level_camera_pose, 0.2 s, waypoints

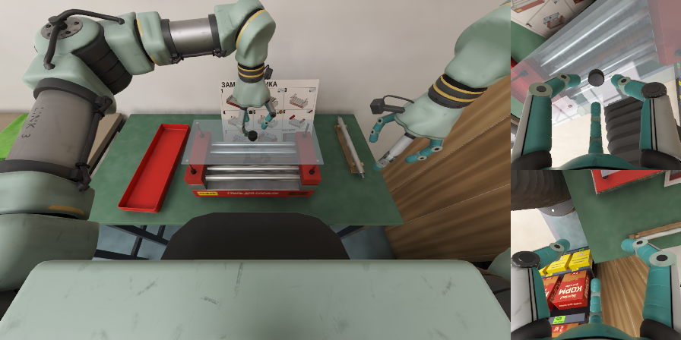R 320 326 255, 0 100 -1, 71 1 70, 86, tips 0 -51 147, 44 25 147, -44 25 147. L -10 365 396, 0 100 0, 100 0 -1, 53, tips 0 35 147, 30 -17 147, -30 -17 147. Base. Head 0 57. Camera 659, 0 84 54, 100 0 0
R580581314500600499571501570086t500500500i500500500m500500500 L497591349500600500600500499053t500500500i500500500m500500500 B500500500 E500500

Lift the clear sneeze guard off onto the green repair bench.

L498598349500600499600500499054
